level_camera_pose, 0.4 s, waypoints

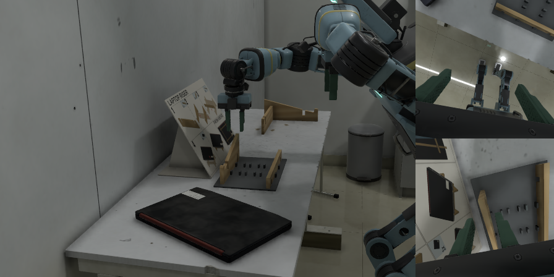R 80 474 1717, 0 100 1, 96 0 -26, 35. L 345 298 1436, 0 100 0, 11 0 99, 110. Base. Camera 609, -1 28 96, 100 4 0
R520619679500600501596500474035 L586574609500600500511500599110 B500500500

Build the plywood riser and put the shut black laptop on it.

R518627673500600501596501474035
